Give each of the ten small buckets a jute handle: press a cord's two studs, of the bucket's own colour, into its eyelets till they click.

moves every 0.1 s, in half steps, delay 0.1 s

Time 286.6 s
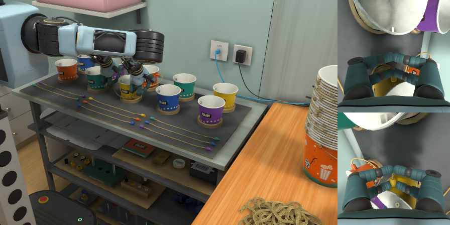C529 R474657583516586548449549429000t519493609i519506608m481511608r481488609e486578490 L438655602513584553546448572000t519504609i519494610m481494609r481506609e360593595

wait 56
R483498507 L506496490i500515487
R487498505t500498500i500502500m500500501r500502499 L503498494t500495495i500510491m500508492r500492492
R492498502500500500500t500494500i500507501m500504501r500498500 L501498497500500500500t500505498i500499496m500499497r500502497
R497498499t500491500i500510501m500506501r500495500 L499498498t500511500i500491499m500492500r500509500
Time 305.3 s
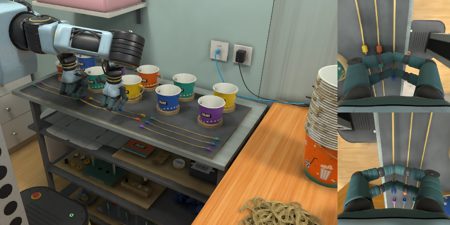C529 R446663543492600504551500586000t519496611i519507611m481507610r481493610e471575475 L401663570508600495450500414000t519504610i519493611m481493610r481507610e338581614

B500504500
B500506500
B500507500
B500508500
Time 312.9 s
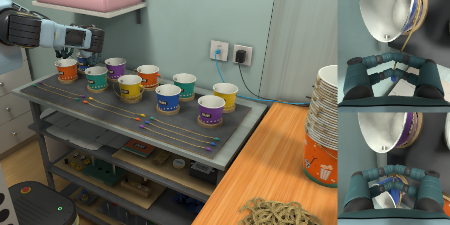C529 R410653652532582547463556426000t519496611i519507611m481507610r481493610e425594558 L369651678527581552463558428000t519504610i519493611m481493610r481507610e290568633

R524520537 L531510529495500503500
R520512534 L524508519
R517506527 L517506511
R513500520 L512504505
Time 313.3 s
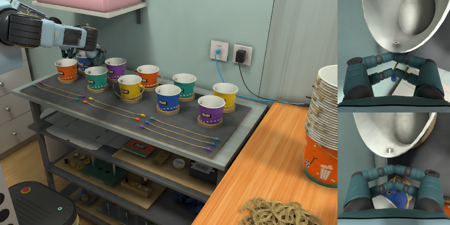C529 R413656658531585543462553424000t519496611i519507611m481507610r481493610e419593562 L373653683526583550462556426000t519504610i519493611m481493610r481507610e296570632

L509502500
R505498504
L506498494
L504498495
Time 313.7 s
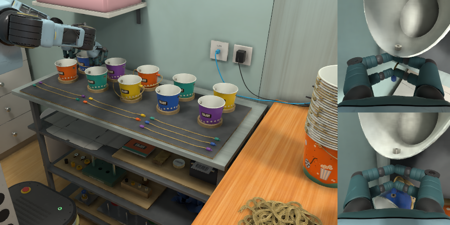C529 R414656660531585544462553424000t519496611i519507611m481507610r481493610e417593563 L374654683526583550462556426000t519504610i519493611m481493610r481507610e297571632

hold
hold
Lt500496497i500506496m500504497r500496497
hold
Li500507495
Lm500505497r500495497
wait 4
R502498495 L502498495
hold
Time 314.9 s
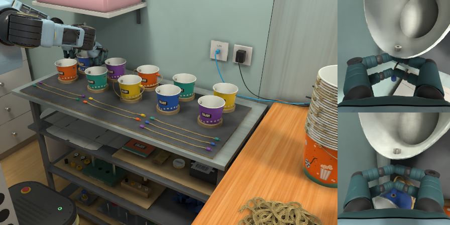C529 R414656660531585544462553424000t519496611i519507611m481507610r481493610e417593563 L375654683526583550462556426000t519504610i519493611m481493610r481507610e297571632

hold
Lm500504497
Lm500505496
hold
hold
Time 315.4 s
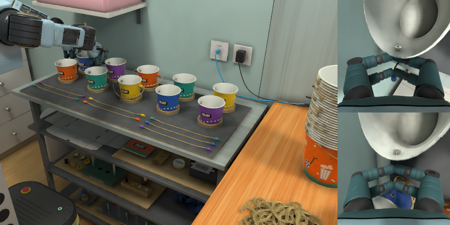C529 R415656660531585544462553424000t519496611i519507611m481507610r481493610e418593563 L375654682526583550462556426000t519504610i519493611m481493610r481507610e298571632

Lm500505497
hold
hold
hold
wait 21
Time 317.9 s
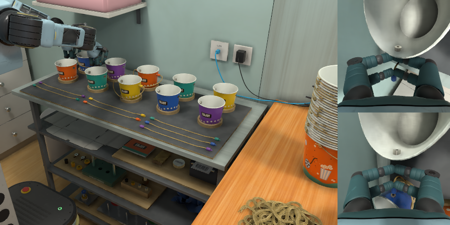C529 R414656660531585544462553424000t519496611i519507611m481507610r481493610e418593563 L375654682526583550462556426000t519504610i519493611m481494610r481507610e298571632

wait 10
R502498499500498500500
R502496499500496500500
hold
R502496499
R499498498
R497498499
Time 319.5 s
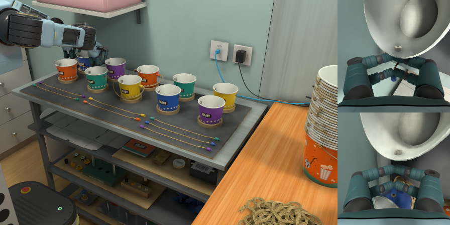C529 R415656660530585544464553423000t519496611i519507611m481507610r481493610e418593563 L375654682526583550462556426000t519504610i519493611m481494610r481507610e298571632

R496498500
R494498501
R494498501
R494498501
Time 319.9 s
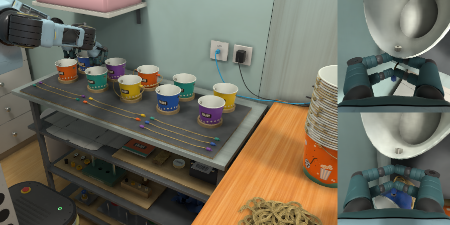C529 R414656660530585544464553423000t519496611i519507611m481507610r481493610e417593563 L375654682526583550462556426000t519504610i519493611m481494610r481507610e298571632

L501498497m500504497r500496497
R495498498 Li500506496
R496498497
hold
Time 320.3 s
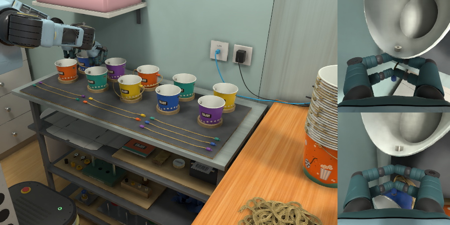C529 R413656661530585544464553423000t519496611i519507611m481507610r481493610e416593564 L375654682526583550462556426000t519504610i519493611m481493610r481507610e297571632

hold
Li500507496r500495497
Li500507495m500505497
hold
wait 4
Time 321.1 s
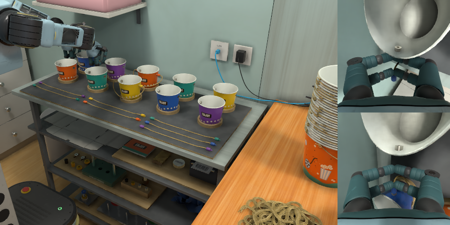C529 R413656661530585544464553423000t519496611i519507611m481507610r481493610e416593564 L375654682526583550462556426000t519504610i519493611m481494610r481507610e297571632

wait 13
Rt500506495i500490493m500494495r500506495
Rt500509493i500486489m500490492r500511492
Rt500511490i500483485m500486488r500514488
Ri500483485r500514488
Ri500483485
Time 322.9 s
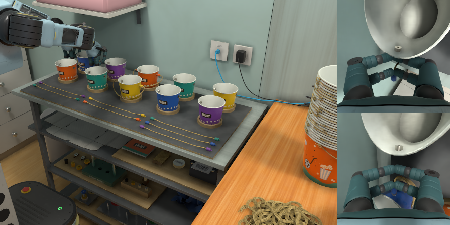C529 R413656661530585544464553423000t519497610i519506611m481506609r481494609e416593564 L375654682526583550462556426000t519504610i519493611m481494610r481507610e297571632

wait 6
R495500498 L503498496
L504498495
R491498500 L506498494
R489498501 L507500492
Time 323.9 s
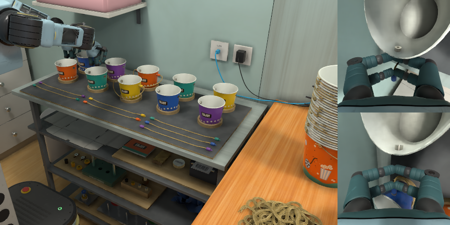C529 R413656661530585544464553423000t519497610i519506611m481506609r481495609e416593564 L375654682526583550462556426000t519504610i519493611m481494610r481507610e298571632

R484498504 L509500491
R482498505501500502500 L512500489
R480498506 L515500490
R480498506 L517500489t500496497
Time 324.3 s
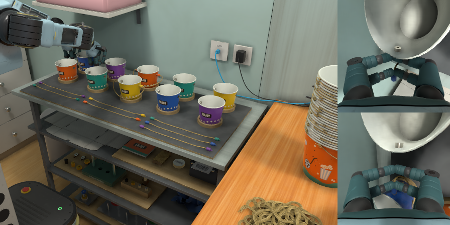C529 R412656661530585544463553423000t519497610i519506611m481506609r481495609e414593564 L375654682526583550462556426000t519504610i519493611m481494610r481507610e298571632

hold
hold
hold
hold
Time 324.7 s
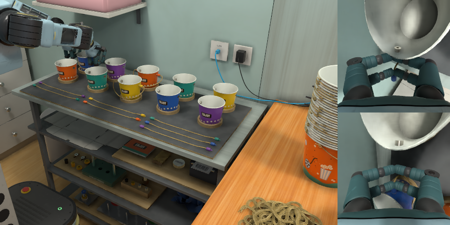C529 R412656662530585544463553424000t519497610i519506611m481506609r481495609e414593565 L376654682526583550463556426000t519503610i519493610m481494610r481507610e298571632

hold
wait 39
R488498499500500500500 L509500491
R495498498t500509492i500485487m500488490r500511490 L503498494
R498498496t500504495i500490491m500493494r500506494 L499496498
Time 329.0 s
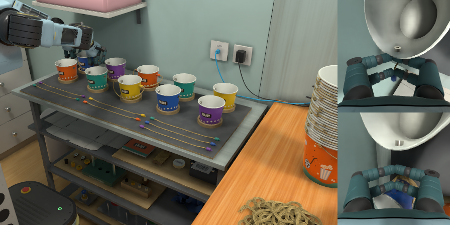C529 R412656662530585544463553424000t519497610i519506611m481506609r481495609e414593565 L376654682526583550462556426000t519503609i519493610m481494610r481507610e298571632

R501498497t500494498i500502496m500503498r500496498 L494492501498498496500
Rt500488499i500510498m500510500r500489500 L489482506497494490500
Rt500489500i500511499m500511500r500489500 L484474508493490483500
R500498496t500492501m500509501r500491501 L483472511491482478500t500496498i500506496m500503497r500496497
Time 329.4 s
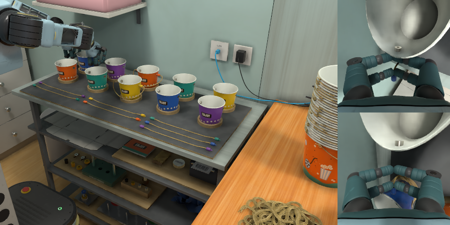C529 R412656662529585544463553424006t519488609i519511608m481511608r481488608e414593565 L375652683528583549465556425000t519504610i519493610m481494610r481507610e295570632

Rm500504500r500496500 L487472509486474473500m500504497
R498498496501502502500m500501500r500499500 L492476506483462468500i500507496r500495497
R496500497501502506500 L495478503480450463500t500496496i500507495m500505496r500495496
R493500499504504512500 L494480501478436458500e483506502
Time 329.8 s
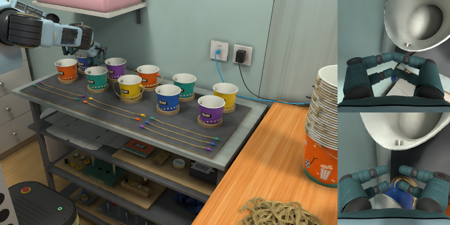C529 R412656662530585544462553424018t519483609i519517609m481517609r481483609e414593565 L373648685533582547485554417000t519504610i519493611m481493610r481507610e290570633

R489502501506504515500 L491480500473426453500t500496497
R486502503507506517500 L490480498468416449500m500505497r500495497
R486502503508506519500 L486484496466410443500
R486502503508506519500 L484486495464408440500
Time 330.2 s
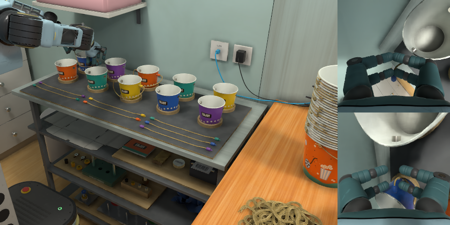C529 R410657662524586545456551426018t519483609i519517609m481517609r481483609e415594564 L372645685534580549532539414000t519504610i519493611m481494609r481507609e286572633

R488502502507504517500t500505500i500495500m500495500r500505500 L481490494464406440500
R491502500504504512500 L482492496462408441500
R495500498502502508500t500505499m500495500r500505500 L482496496461410444500
Rt500505499i500495500m500495500r500505500 L483500493462410445500e483520498
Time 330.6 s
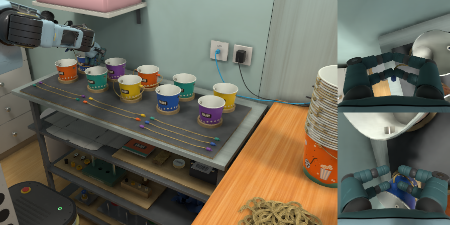C529 R408657663518586547450550429010t519487609i519513609m481513609r481486609e415595564 L369644684535579550578505438000t519504610i519493611m481494609r481507610e281576632

R499498498t500505500i500495500m500501500r500499500 L485504490460410446500
Rt500505501m500501500r500499500 L487508489460406446500
Rt500505500i500495500 L488512486460406446500
Ri500495501 L491514482462406450500
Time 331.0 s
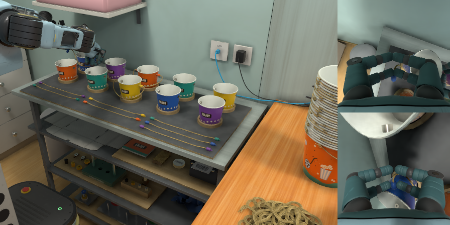C529 R408657664517586548449549429000t519493609i519509609m481513609r481486609e415595564 L367645683533580550594470485000t519504610i519493611m481494609r481507610e278579632

Rt500500499i500499499m500498499r500502499 L492516481464410453500
Rt500501498i500499498m500497498r500503498 L494516480470416460500
Rt500502498i500498497m500496498r500504498 L495518482472424465500
Rt500502499i500498499 L497518486479436473500
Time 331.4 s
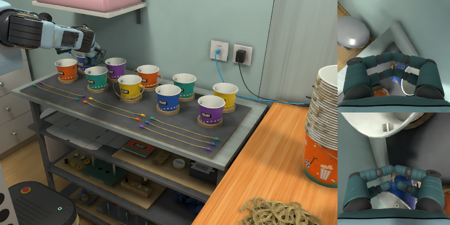C529 R408657664517586548450549429000t519494609i519507609m481513609r481487609e415595564 L365648681529582550579450536000t519504610i519493611m481494609r481507610e278584631

L498520492483446482500
L503522501489456488500
Ri500498499 L506526508492464493500
L510524515495474496500
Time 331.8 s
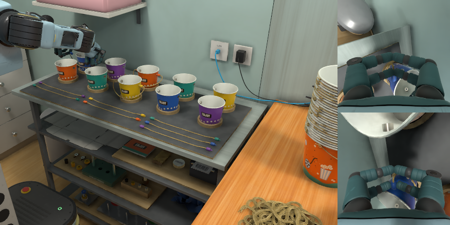C529 R408657664517586548450549429000t519494609i519507609m481512609r481488609e415595564 L365651680524583550560447560000t519504610i519493611m481494609r481507610e280586631

L514520518497482499500e540506499
L516512521
L519506524
L517502523
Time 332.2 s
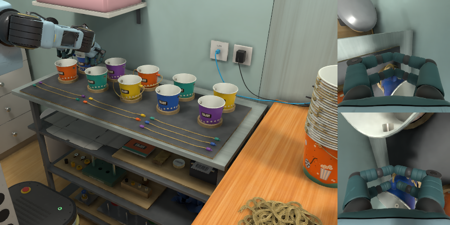C529 R408657664517586548450549429000t519494609i519507609m481512609r481488609e415595564 L367654684519584551551447568000t519504610i519493611m481494609r481507610e287588631

L517500518
L511500512
hold
hold
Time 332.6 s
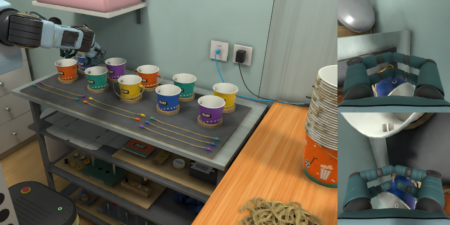C529 R408657664517586548450549429000t519494609i519507609m481512609r481488609e415595564 L369655687519584551551448568000t519504610i519493611m481494609r481507610e290588631

hold
hold
Rt500501499i500499499
hold
hold
hold
hold
hold
hold
hold
hold
hold
hold
hold
hold
hold
hold
hold
hold
hold
hold
Ri500498499
hold
hold
hold
hold
hold
hold
Ri500499499
hold
hold
hold
hold
hold
hold
Ri500498499
hold
hold
hold
hold
hold
hold
hold
hold
hold
hold
hold
hold
hold
hold
hold
hold
hold
Ri500499499
hold
hold
hold
hold
hold
hold
Ri500498499
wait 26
L498498496
L497498495500498500500
hold
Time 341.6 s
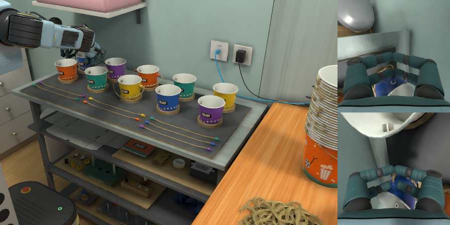C529 R408657664517586548450549429000t519494608i519507608m481512609r481488609e415595564 L369655687519584551551447568000t519504610i519493611m481494609r481507610e290588631

hold
hold
L501498497
L503498496
L506498494
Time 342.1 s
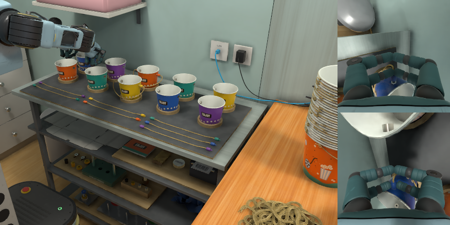C529 R408657664517586548450549429000t519494608i519507608m481512609r481488609e415595564 L369655687519584551550447568000t519504610i519493611m481494609r481507610e290588631

L506498494
L505498493
hold
L503498494
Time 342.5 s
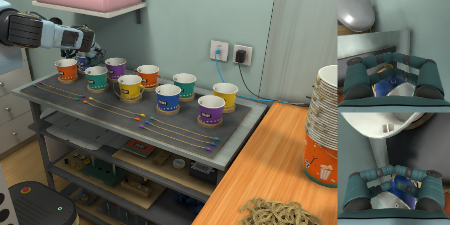C529 R408657664517586548450549429000t519494608i519507608m481512609r481488609e415595564 L370655686519584551550447569000t519504610i519493611m481494609r481507610e291588631

hold
hold
hold
hold
hold
Ri500499499
hold
hold
hold
hold
hold
hold
Ri500498499
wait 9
L503498496
hold
hold
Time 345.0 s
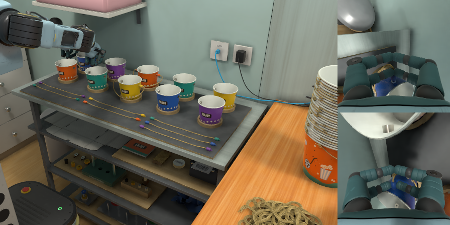C529 R408657664517586548450549429000t519494608i519508608m481512609r481488609e415595564 L370655686519584551550447569000t519504610i519493611m481494609r481507610e291588631

L504498495501502502500
hold
hold
L503498496500500500500
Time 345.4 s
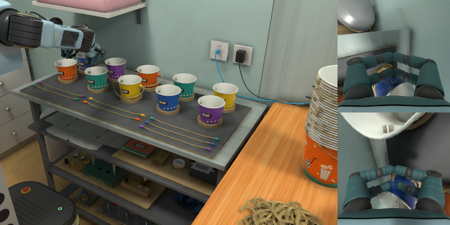C529 R408657664517586548450549429000t519494608i519508608m481512609r481488609e415595564 L370655686519584551551448568000t519504610i519493611m481494609r481507610e291588631

hold
hold
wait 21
L502500495500498500500
hold
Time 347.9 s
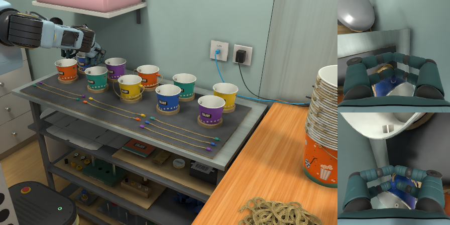C529 R408657664517586548450549429000t519494608i519508608m481512609r481488609e415595564 L370655686519584551551448568000t519504610i519493611m481494609r481507610e291588630

hold
L502498495
hold
hold
L503498496
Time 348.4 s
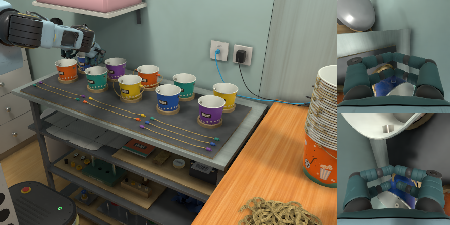C529 R408657664517586548450549429000t519494608i519507608m481512609r481488609e415595564 L370655686518584551550448569000t519504610i519493611m481494609r481507610e291589630

hold
hold
hold
hold
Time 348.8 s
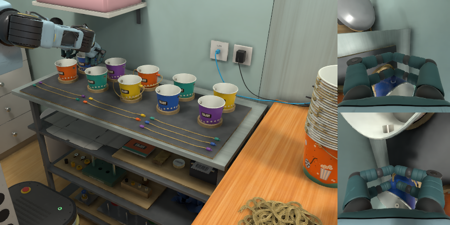C529 R408657664517586548450549429000t519494608i519508608m481512609r481488609e415595564 L371655686518584551550448569000t519504610i519493611m481494609r481507610e292589630

hold
hold
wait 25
L502498495500498500500t500495496i500509494m500506495r500494495
L501498493500494500500t500492494i500513491m500510492r500490492
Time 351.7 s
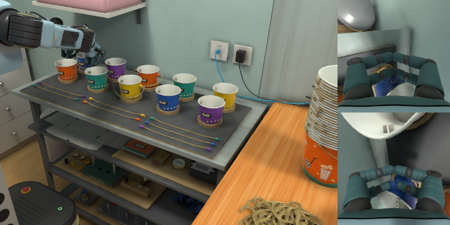C529 R408657664517586548450549429000t519494608i519507608m481512609r481488609e415595564 L371655686518584551550448569000t519504610i519493611m481494609r481507610e292589630

Lt500490491i500516486m500514488r500486488
L501498493501494502500i500516486
Lt500490492
hold
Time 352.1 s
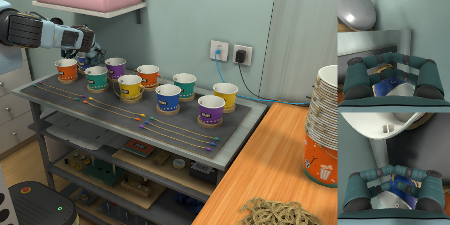C529 R408657664517586548450549429000t519494608i519508608m481512609r481488609e415595563 L370655685516584551548448570000t519503609i519493610m481495609r481506609e292589630

L503498496502498499500
R496498497
L504500495
R495498498
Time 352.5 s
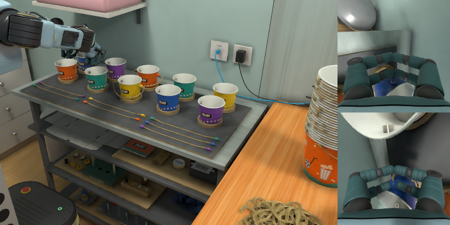C529 R408657664517586548449549429000t519494608i519508608m481512609r481488609e415595564 L370655685516584552547447570000t519503609i519493610m481495609r481506609e292589630

R495498498 L505500493
R493498499 L505498493
hold
L508498494
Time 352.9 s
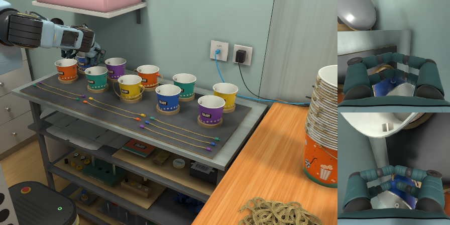C529 R407657664517586548449549429000t519494608i519508608m481512609r481488609e415595564 L370655685516584552547447570000t519503609i519493610m481495609r481506609e292589630

hold
hold
hold
L505498493
hold
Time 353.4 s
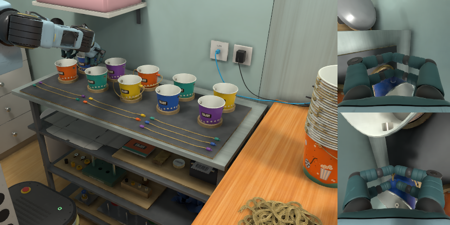C529 R407657664517586548449549429000t519494608i519508608m481512609r481488609e415595564 L371655685516584552547447571000t519503609i519493610m481495609r481506609e292589630

hold
hold
hold
hold
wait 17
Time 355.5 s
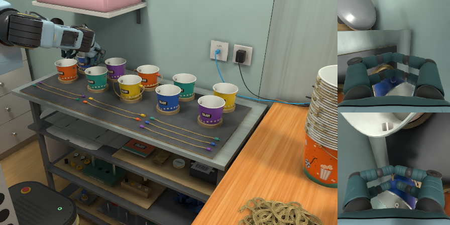C529 R407657664517586548449549429000t519494608i519507608m481512609r481488609e415595564 L370655685516584552547447571000t519503609i519493610m481495609r481506609e292589630

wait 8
L508498494
R493498499 L510500493
L511500492
R491498500 L512500489
R489498501 L514498488
R488498502 L516498487
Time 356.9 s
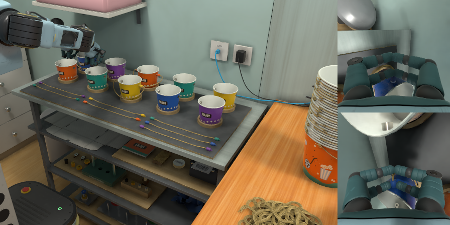C529 R407657664517586548449549429000t519494608i519508608m481512609r481488609e415595564 L371655685516584552547447571000t519503609i519493610m481495609r481506609e292589630

R486498503 L518498486
R484498504 L519500485
R482498505 L519500485
L519500485
